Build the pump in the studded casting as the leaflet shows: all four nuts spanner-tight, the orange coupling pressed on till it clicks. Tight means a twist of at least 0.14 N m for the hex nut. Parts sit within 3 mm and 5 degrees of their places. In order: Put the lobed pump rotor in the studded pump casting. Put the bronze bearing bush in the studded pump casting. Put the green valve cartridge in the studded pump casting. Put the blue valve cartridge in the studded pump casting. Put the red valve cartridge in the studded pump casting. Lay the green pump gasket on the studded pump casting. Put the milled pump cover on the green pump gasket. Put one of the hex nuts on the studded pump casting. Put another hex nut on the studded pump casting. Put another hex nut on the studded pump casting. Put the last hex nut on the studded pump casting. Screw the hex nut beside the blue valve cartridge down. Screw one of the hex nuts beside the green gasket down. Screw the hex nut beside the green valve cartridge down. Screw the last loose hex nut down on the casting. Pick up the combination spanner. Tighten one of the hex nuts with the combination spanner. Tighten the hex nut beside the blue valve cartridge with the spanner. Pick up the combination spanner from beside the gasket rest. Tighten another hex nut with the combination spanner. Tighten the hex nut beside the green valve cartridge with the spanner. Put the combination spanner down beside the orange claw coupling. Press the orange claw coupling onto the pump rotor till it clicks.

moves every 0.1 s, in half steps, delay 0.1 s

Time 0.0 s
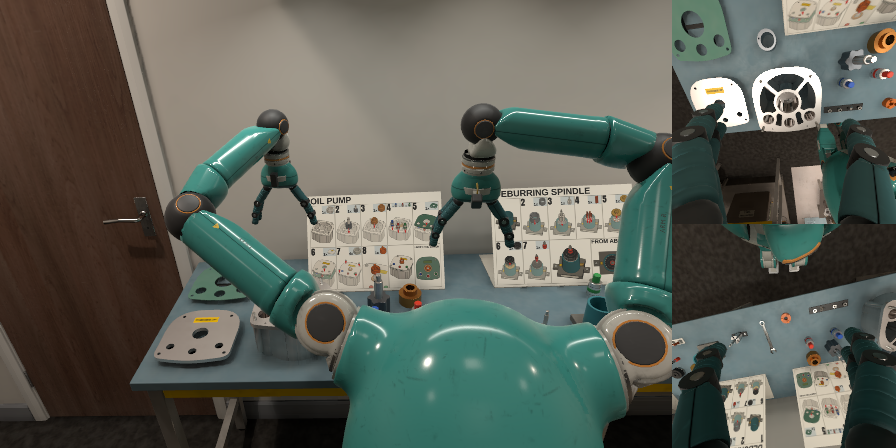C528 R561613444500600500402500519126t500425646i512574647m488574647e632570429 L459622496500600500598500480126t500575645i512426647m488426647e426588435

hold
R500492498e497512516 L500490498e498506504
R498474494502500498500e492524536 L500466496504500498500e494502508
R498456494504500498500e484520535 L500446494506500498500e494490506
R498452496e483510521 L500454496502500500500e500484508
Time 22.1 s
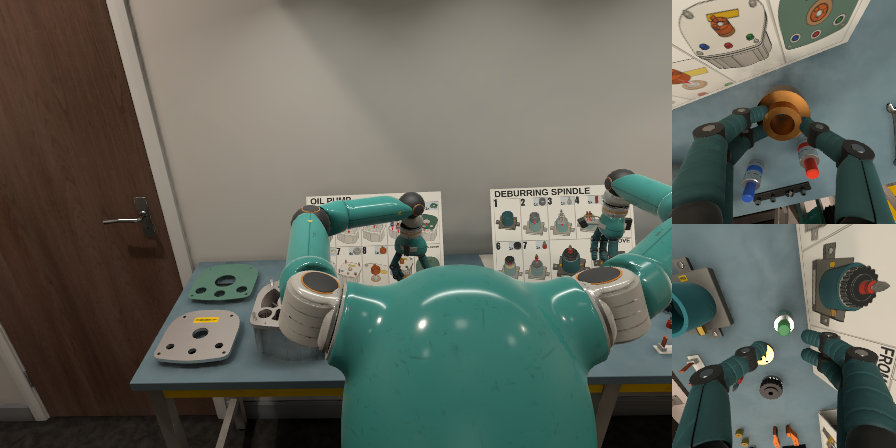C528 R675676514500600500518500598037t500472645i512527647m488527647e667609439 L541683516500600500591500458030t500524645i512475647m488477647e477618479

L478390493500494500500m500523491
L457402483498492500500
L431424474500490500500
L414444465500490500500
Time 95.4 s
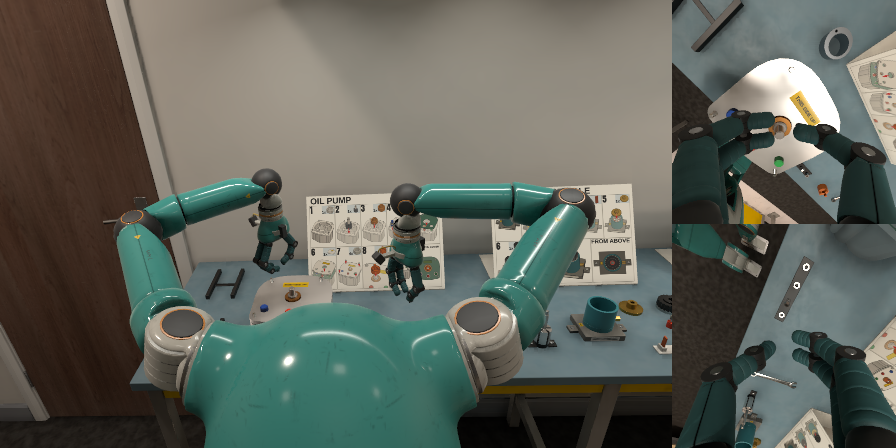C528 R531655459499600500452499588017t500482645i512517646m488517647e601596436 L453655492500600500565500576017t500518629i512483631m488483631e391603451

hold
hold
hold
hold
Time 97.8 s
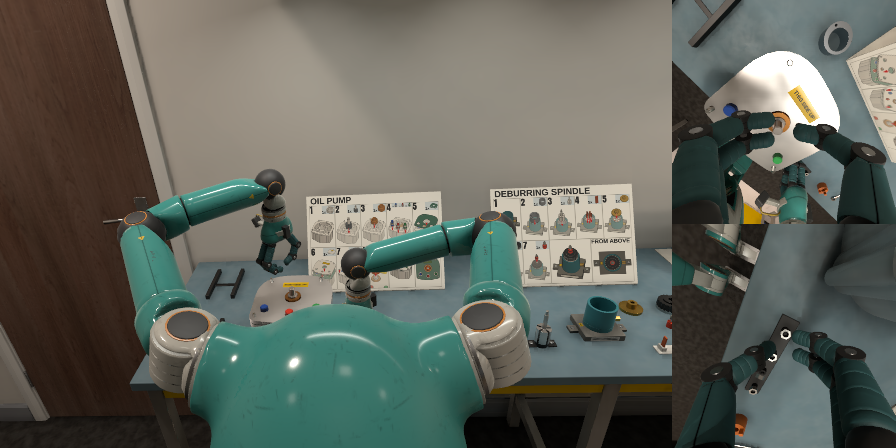C528 R503693459500600500453500588017t500482645i512517646m488517647e576617455 L454655492500600500565500576017t500518629i512483631m488483631e393603450

R496532494500500498500
R498534496
R500524500
R500518500
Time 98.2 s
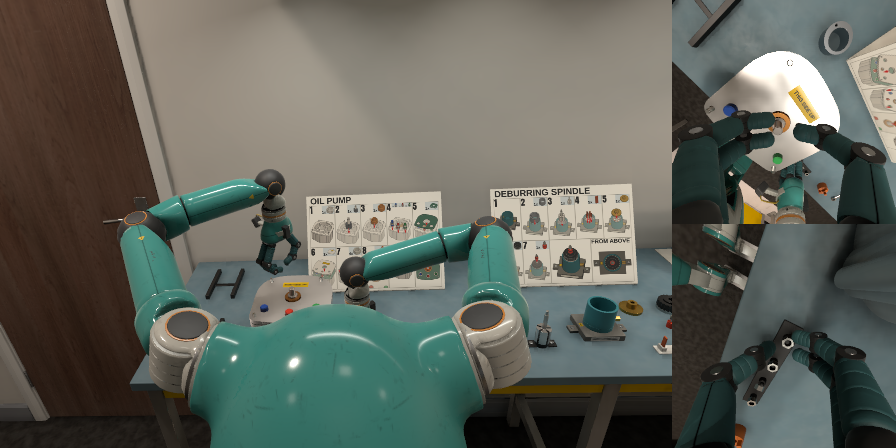C528 R502698458501600500453500588017t500482645i512517646m488517647e574620456 L454655492500600500565500576017t500518629i512483631m488483631e393603450

R500512500
R500506500
hold
hold
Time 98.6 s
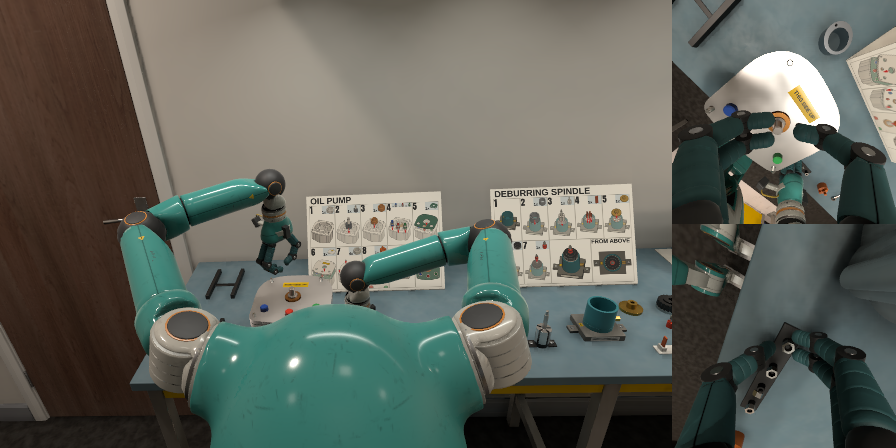C528 R502701458500600500453500588017t500482645i512517646m488517647e574622456 L454655492500600500565500576017t500518629i512483631m488483631e393603450

Rt500504500i500496500m500496500
Rt500505500i500495500m500495500
Rt500505500m500495500
Rt500505500i500495500m500495500
Rt500505500i500495500m500495500
Rt500505500i500495500m500495500
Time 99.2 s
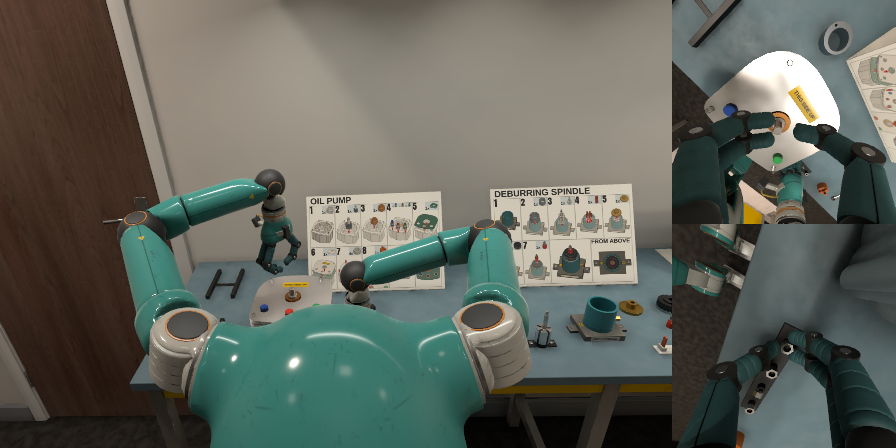C528 R502700458500600500453500588007t500488645i512512647m488512647e574622456 L454655492500600500565500576017t500518629i512483631m488483631e393603450

Rt500501500i500499500m500499500
Rt500504498i500497498m500497498
Rt500505497i500496498m500496498
R500496500
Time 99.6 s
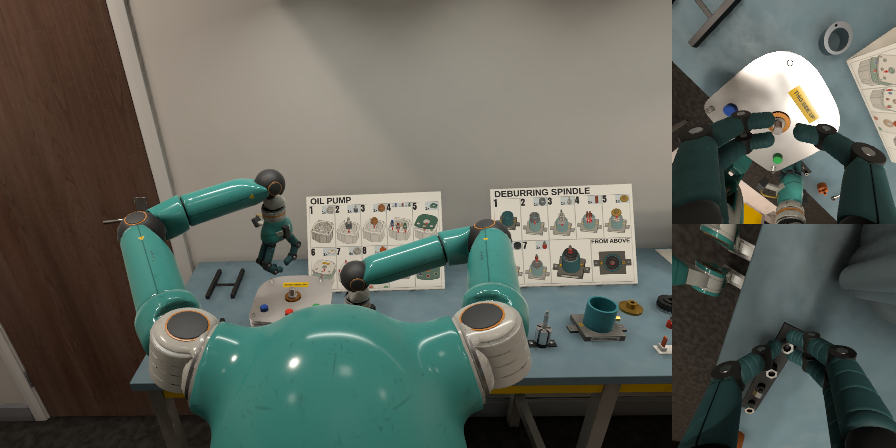C528 R502700458500600500453500588004t500489646i512511647m488510647e574622456 L454655492500600500565500576017t500518629i512483631m488483631e393603450

R500488500t500505498i500494498m500496499
R500484500
R500482500m500495498
R500480500
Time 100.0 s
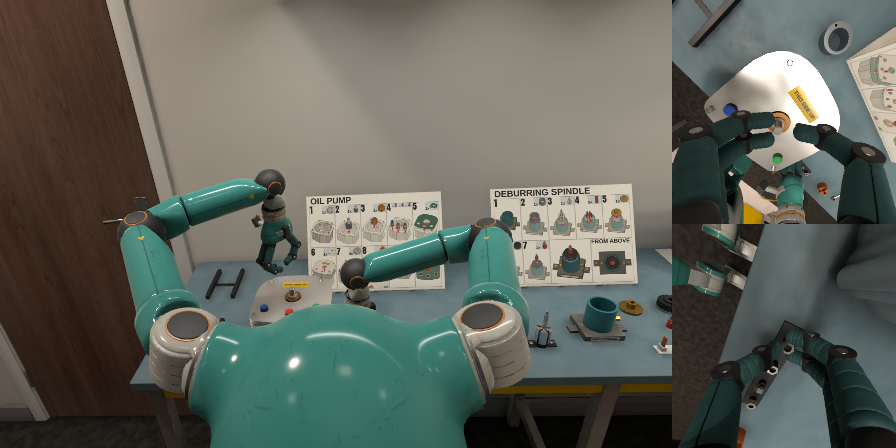C528 R502698458500600500453500588002t500490645i512510647m488509647e574620456 L454655492500600500565500576017t500518629i512483631m488483631e393603450

R498474500e500478498
R498458500e502468496
R500438502500496500500e506460496
R504422502498480500500e510454495
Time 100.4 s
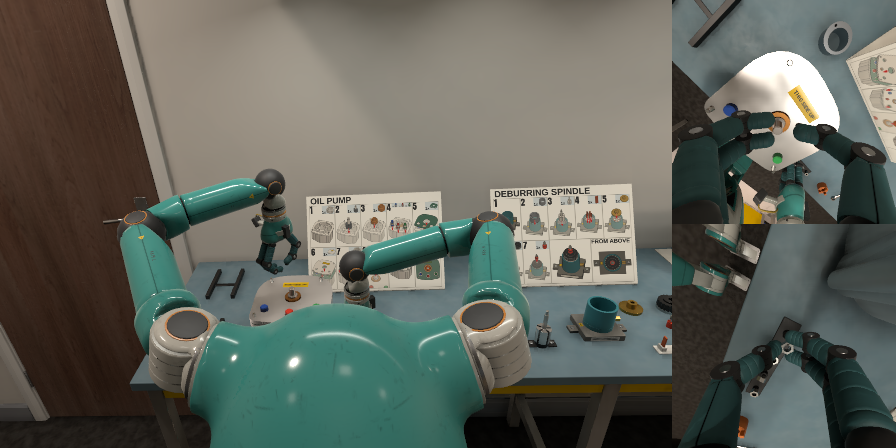C528 R502692458500600500453500588002t500490645i512509647m488508646e575616455 L454654492500600500565500576017t500518629i512483631m488483631e393603450

R508412504498462500500
R521414515500448500500t500506498m500497499
R538430526498440500500 L504502496
R558446538498436498500 L527508486
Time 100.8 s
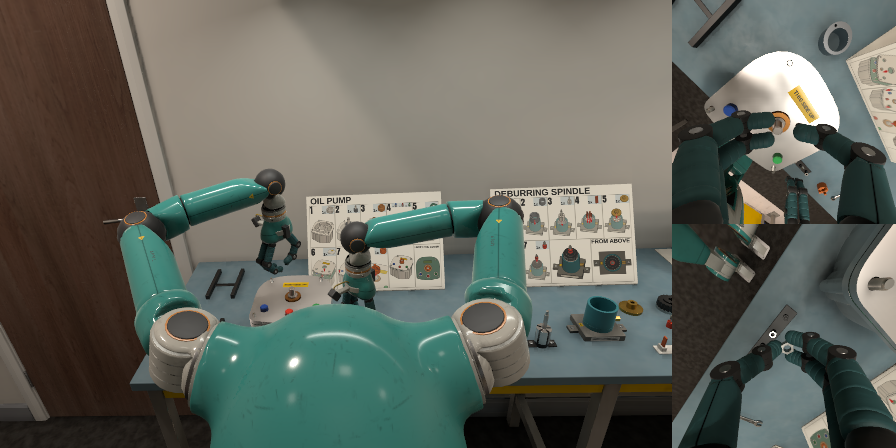C528 R505674460500600500432500573002t500490645i512509647m488508646e578606453 L454655492500600500565500576017t500518629i512483631m488483631e393603450

R567462544500436498500 L552512473
R573474548500436500500 L575516460
R575480549498436500500 L587520453
R573482548498434498500e542496472 L591522449
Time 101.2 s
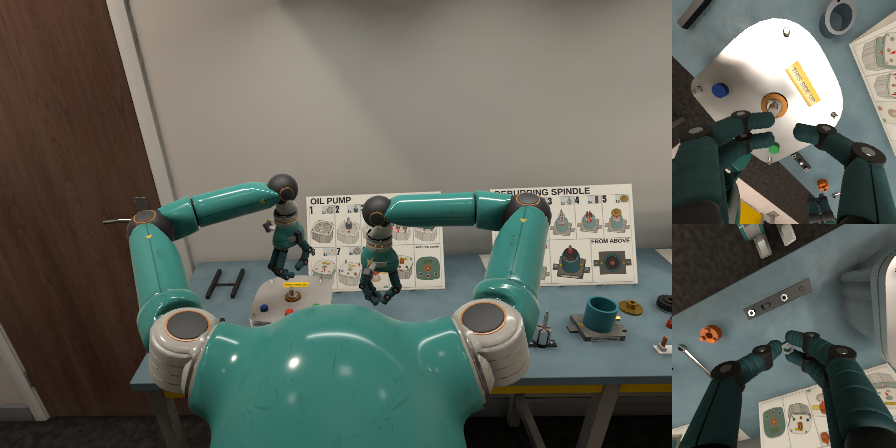C528 R518665469500600500406500533002t500490646i512510647m488509646e590604447 L465657486500600500565500576017t500518629i512483631m488483631e398604453

R573482548500434498500 L591522449
R575482551500434500500 L593522450
R575484549500434500500 L593524448
R573482548500434498500 L591522449
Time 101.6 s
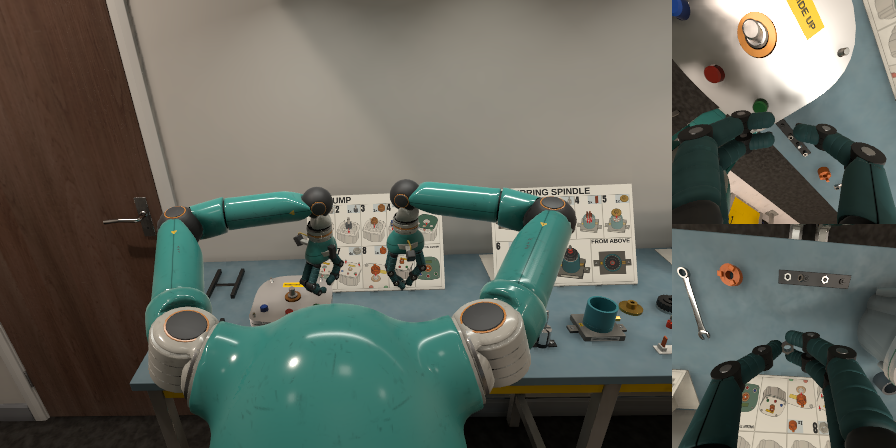C528 R535661480500600500401500485002t500490646i512510647m488509646e598604441 L485662475500600500565500576017t500518629i512483631m488483631e412605458

R573482548500436498500 L589526449
R567484544500448500500 L585536453
R560486540500460500500 L579552457
R546488531500478498500 L556572469
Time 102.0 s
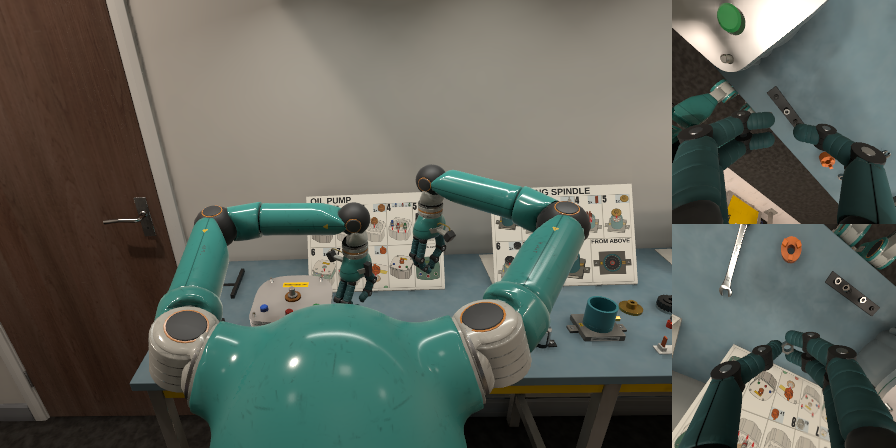C528 R550657491500600499418500443002t500490646i512510647m488509646e603605438 L504668464500600501565500576017t500518629i512483631m488483631e430608462

R533492522502492498500e502492496 L533588482e538544502
R519494515 L515588491e520544501
R510496507 L504576496
R504500502 L500560500500498500500
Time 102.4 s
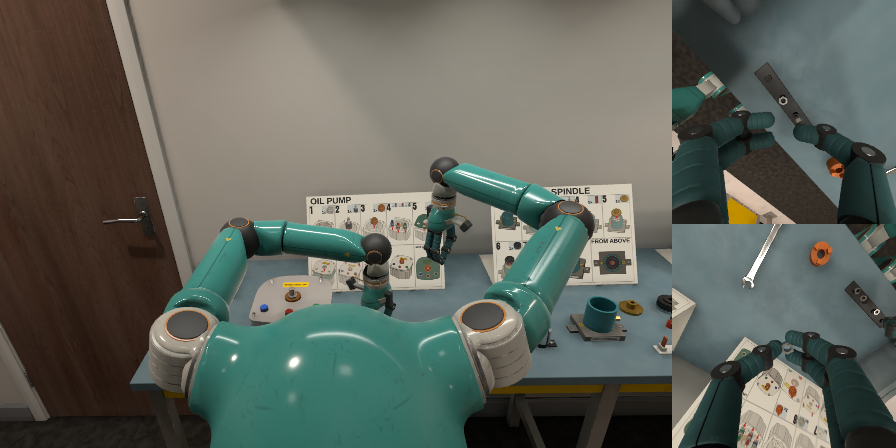C528 R558655496500600500424500435002t500490646i512510647m488509646e604604437 L513686460500600500565500576017t500518629i512483631m488483631e440617462

L500542502
L500524500
L500512500
L498506500
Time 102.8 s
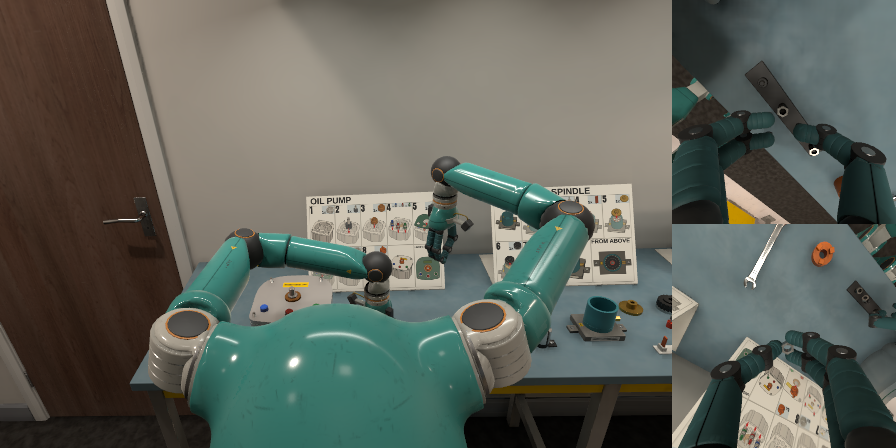C528 R559655497500600500424501435002t500490646i512510647m488509646e604604437 L513696460500600500565500576017t500518629i512483631m488483631e441623462

hold
R500500500
hold
L500502500
L498516506498496500500
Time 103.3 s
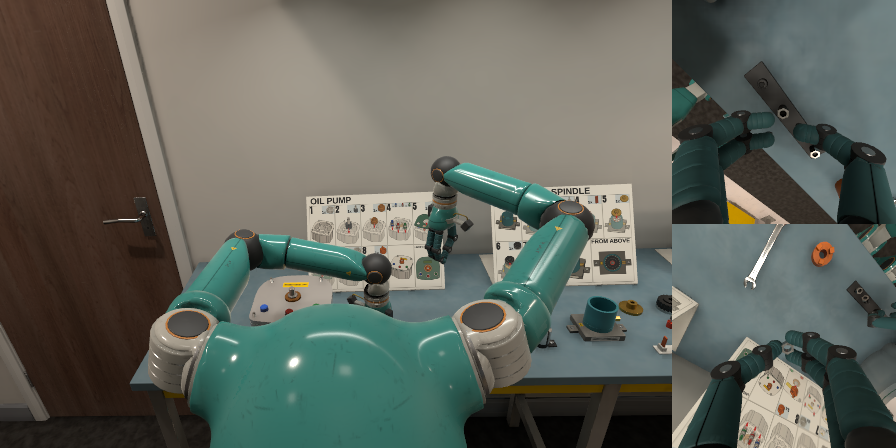C528 R559655497500600500424501435002t500490646i512510647m488509646e604604437 L513697460500600500565500576017t500518629i512483631m488483631e440623462

L495530510498494498500
L498530508
L500524504500498500500
L500518500
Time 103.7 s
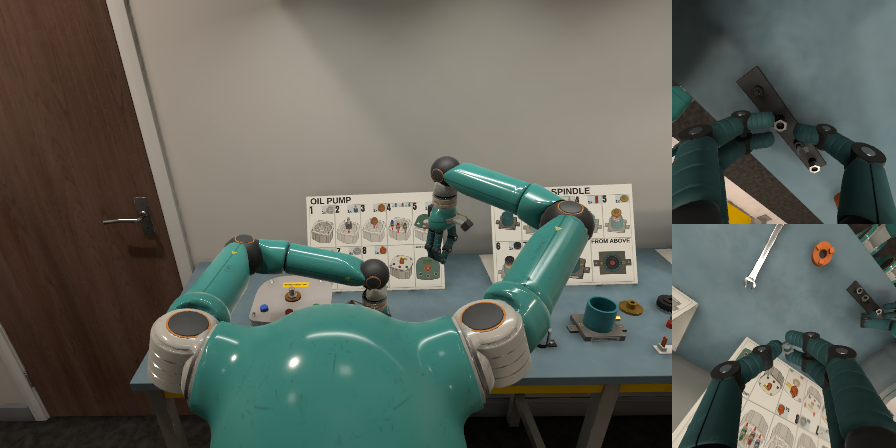C528 R559655497500600500424501435002t500490646i512510647m488509646e604604437 L513702461500600499563500578017t500518629i512483631m488483631e440626462

L500512500
L500506500
hold
hold
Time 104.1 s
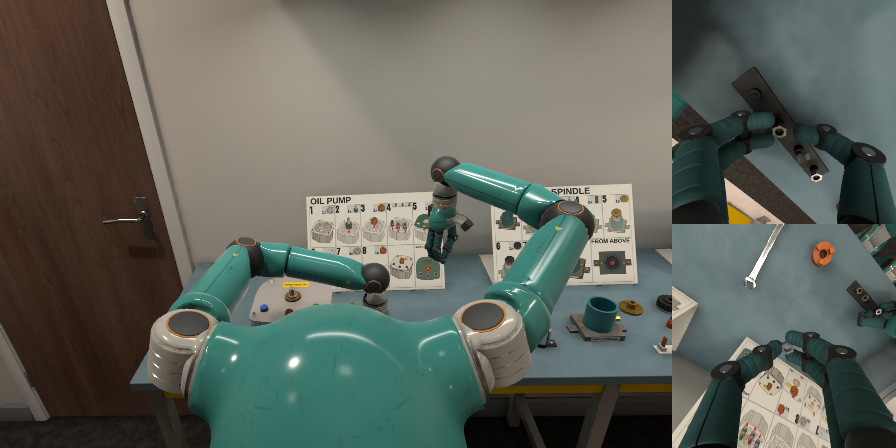C528 R559655497500600500424501435002t500490646i512510647m488509646e604604437 L512704461500600499562500578017t500518629i512483631m488483631e440628462

Lt500496500i500504500m500504500
Lt500495500i500505500m500505500
Li500505500m500505500
Lt500496500i500505500m500505500
Lt500497500i500505500m500505500
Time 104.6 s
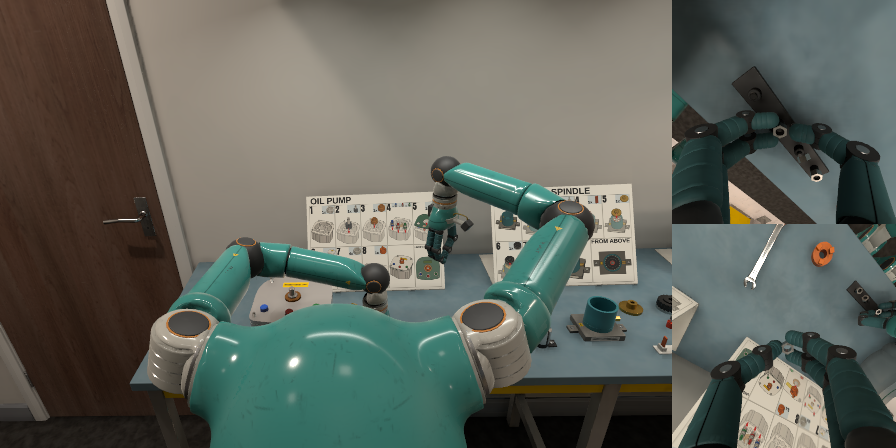C528 R559655497500600500424501435002t500490646i512510647m488509646e604604437 L512704461500600499562500578008t500513629i512487631m488488631e440628462

Lt500497500i500500499m500505500
Lt500497500i500499500m500505500
Lt500501500i500501500m500503500
Lt500499499i500504499m500501499
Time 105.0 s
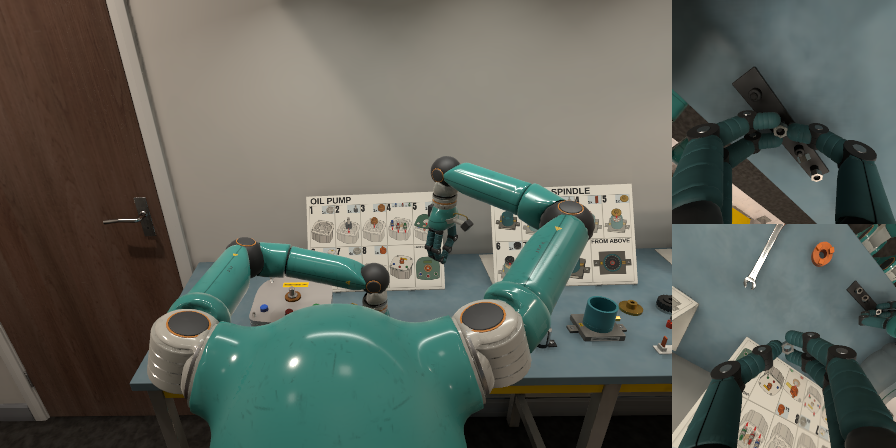C528 R559655497500600500424501435002t500490646i512510647m488509646e604604437 L512704461500600499562500578003t500511630i512488631m488492631e440628462

Lt500499498
Lt500498498m500501498
L502494500t500498499
L502488500
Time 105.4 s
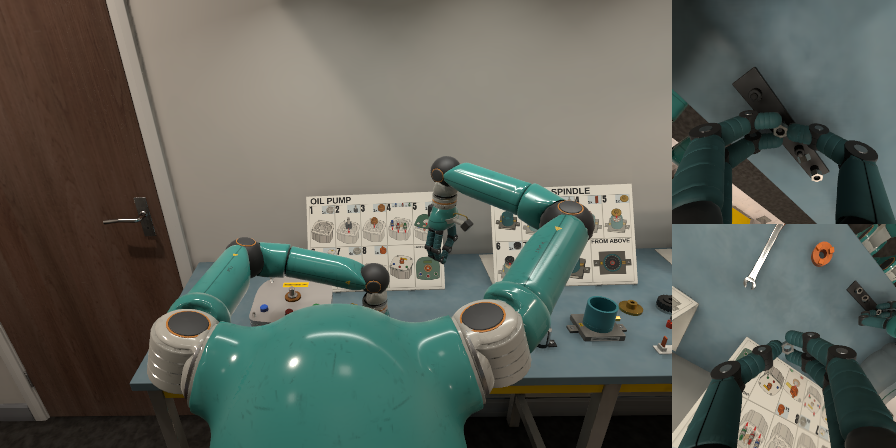C528 R559655497500600500424501435002t500490646i512510647m488509646e604604437 L512704461500600499562500578003t500511629i512490631m488492630e440628462

L500484500
L500482500
L500480500m500501500
L500474500
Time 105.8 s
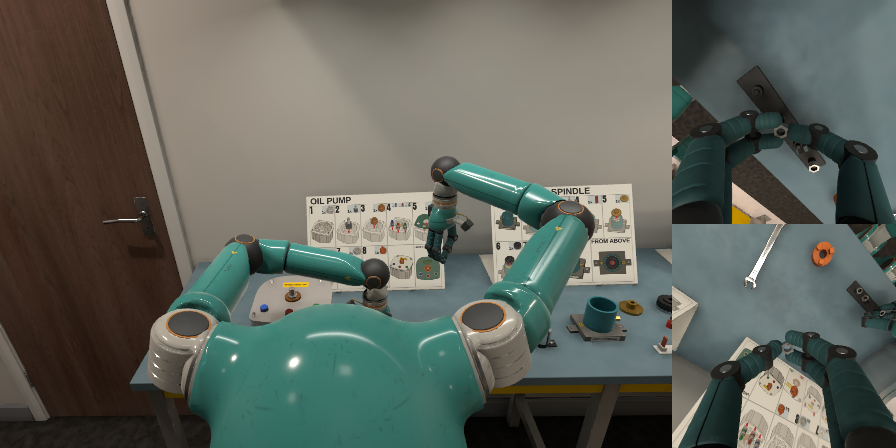C528 R559655496500600500424501435002t500490646i512510647m488509646e604604437 L513701461500600499562500578003t500511629i512490631m488492630e440626462

L500458500
L498438500m500502499
L498416502500496500500
L492404502500490500500t500498499i500503499
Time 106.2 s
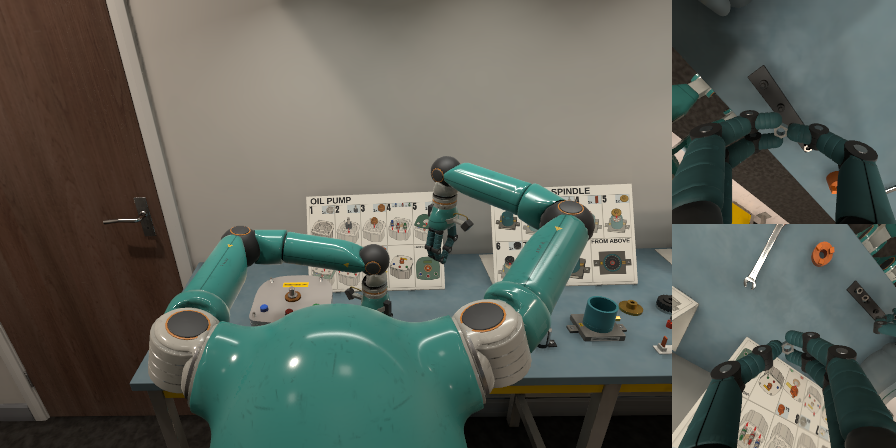C528 R559655497500600500424501435002t500490646i512510647m488509646e604604437 L512689461500600500562500578003t500511629i512490631m488492630e439621462

L474406502500484500500
R496500498 L450416505500478502500
R473502490 L425438508498474502500t500497498
R443504483m500495498 L407458508498474500500m500502499
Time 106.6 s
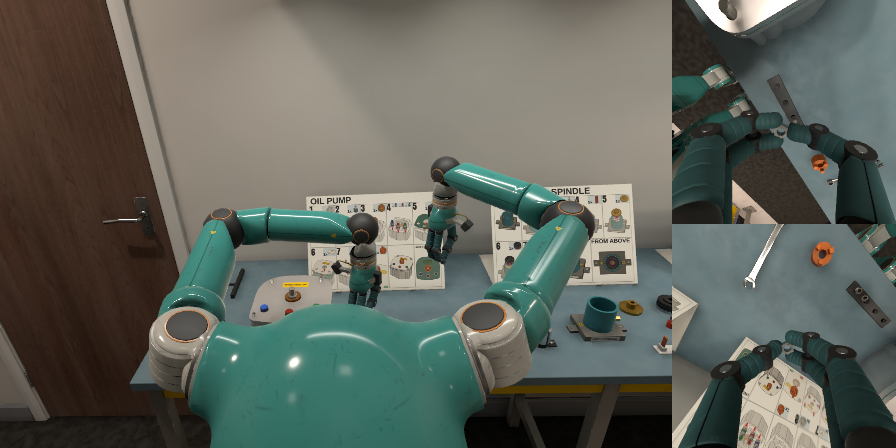C528 R558655496500600500424501435002t500490646i512510647m488509646e604604437 L505670462500600500550500586002t500511629i512490631m488492630e432610462

R419506475500494500500 L397476510498474500500e401478482
R406506468500486500500 L395484510500474500500t500497499
R402506466498482500500e458496530 L397486510500476502500
R402506466498478500500 L397486510500476502500
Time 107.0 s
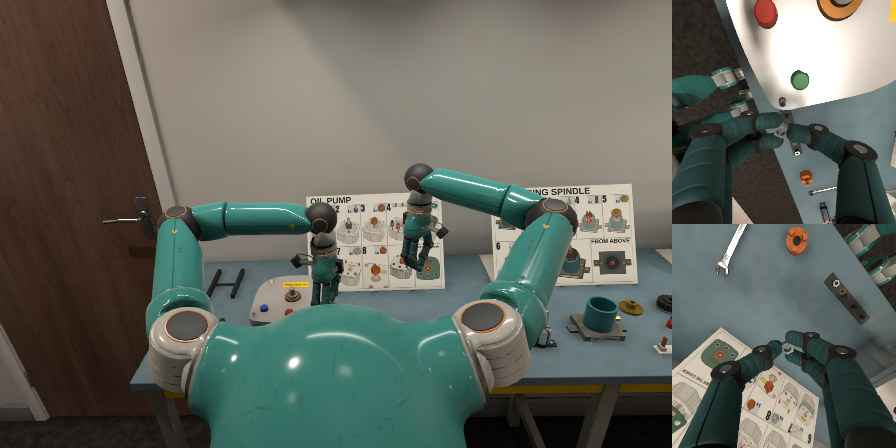C528 R540656490501600500429501430002t500490646i512510647m488509646e598605442 L482665464501600500532500595002t500511629i512490631m488492630e410605458

R402508466500478500500 L397486510498474500500
R400510464500478502500 L395488510498474500500
R400508466500478502500 L395486512500474502500
R400508466500478500500e430498530 L397486510500474502500
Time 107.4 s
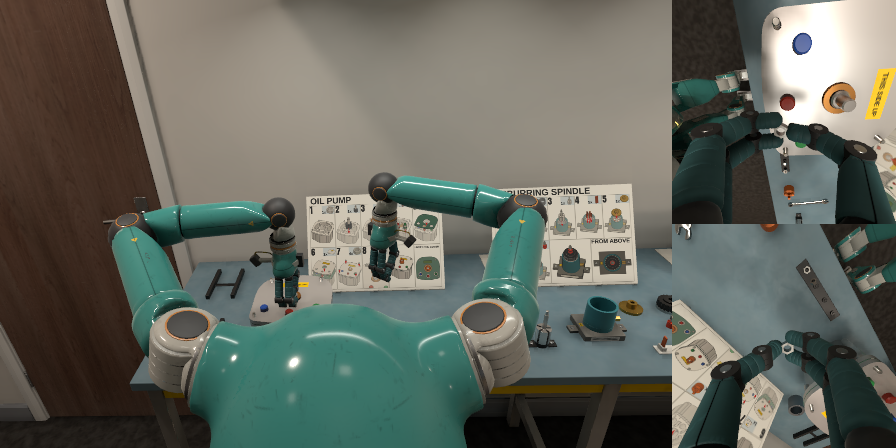C528 R518658482500600500441500419002t500490646i512510647m488509646e587605449 L459662466501600500514500599002t500510629i512490631m488492630e389603448

R400506466500478500500e426496528 L397486510500474502500
R402508466500478502500e424500523 L395486510500474502500
R402510466500478502500 L395488510498474500500
R406506466500478500500 L399486510500476500500
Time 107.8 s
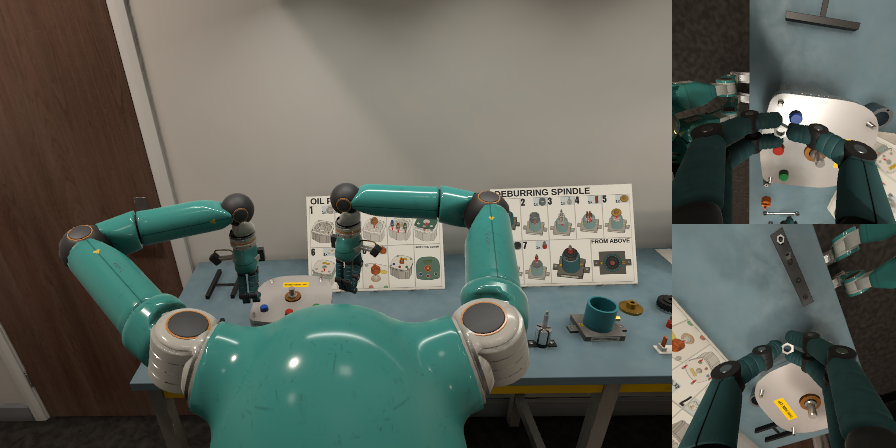C528 R496660474500600500456500410002t500490646i512510647m488508646e571605455 L437658468500600500494500600002t500510629i512490631m488492630e373601433

R416508469500482500500 L409488509500482502500
R429506476500488502500 L425488508500490502500t500498499i500504498
R447508483500494502500 L443492507
R465508488 L460496506
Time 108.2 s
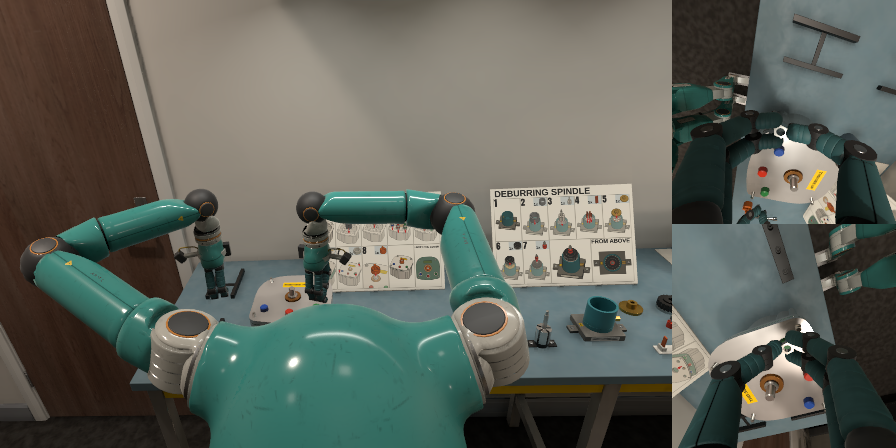C528 R479661468500600500467500406002t500490646i512510647m488508646e554606458 L418656469500600500482501598002t500511629i512491631m488492630e364599419

R482508493 L474496502
R494508500 L486498501
R500506500
hold
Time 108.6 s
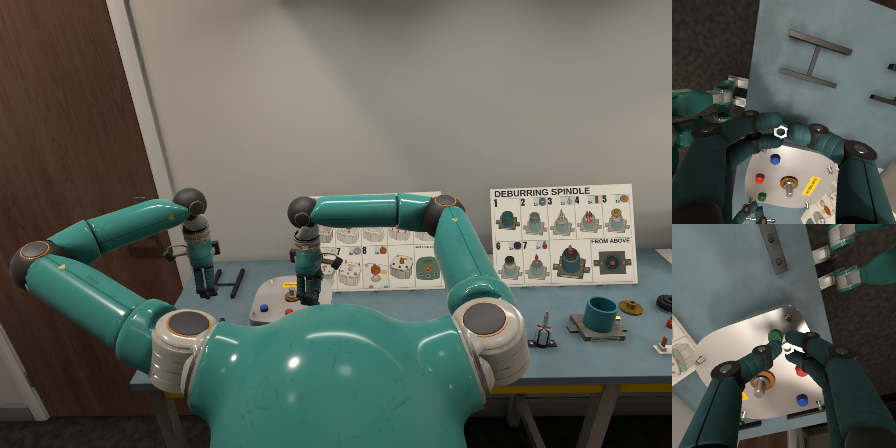C528 R475663467500600500467500406002t500490646i512510647m488508646e550607458 L413655470500600499482501598002t500511629i512491631m488492630e363599416

L500500500
hold
R502500500
R512502495
R521506489e520494499
R527506488498500498500
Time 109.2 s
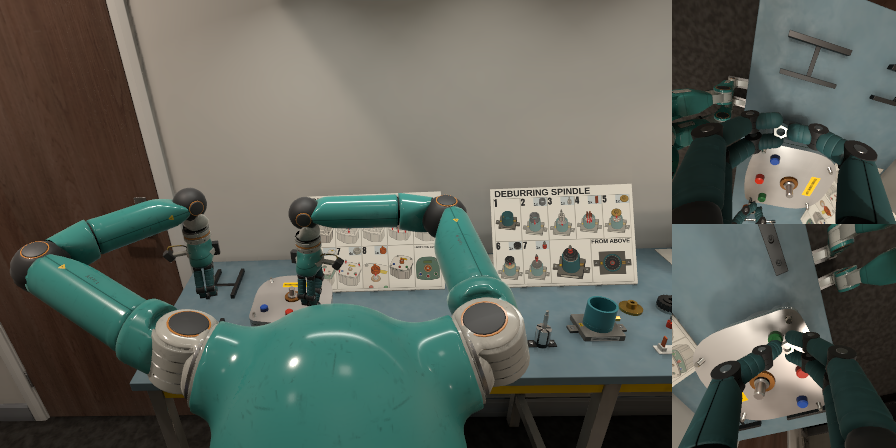C528 R477663467500600500467500406002t500490646i512510647m488508646e551607458 L413655470500600499482501598002t500511629i512491631m488492630e363599416

R525506487
R515508491
R504508496
R500506500
